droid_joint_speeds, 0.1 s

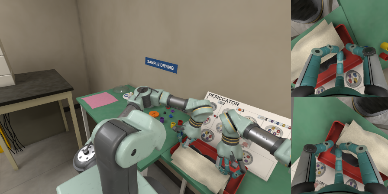R joints 107 15 -96 91 -120 123 122, 493 -65 79, 0 -19 -98, -1 98 -19, 12, tips 0 -26 147, 10 3 142, -6 0 143. L joints 106 27 -95 99 -123 126 117, 485 145 78, 0 19 -98, 0 98 19, 12, tips 0 27 147, 11 -4 142, -5 0 141. Torso joints 246. Base. Camera -45 -140 616, 59 68 -44, 76 -65 3

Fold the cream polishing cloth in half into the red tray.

[-0.05, -0.05, -0.06, -0.20, -0.03, -0.06, -0.12, 1.00, 0.000, 0.000, 0.000, 0.000, 0.000, 0.000, 0.000, 0.000, 0.000, -0.06, -0.06, -0.06, -0.21, -0.04, -0.08, -0.11, 1.00, 0.000, 0.000, 0.000, 0.000, 0.000, 0.000, 0.000, 0.000, 0.000, 0.000, 0.000, 0.000, 0.00]
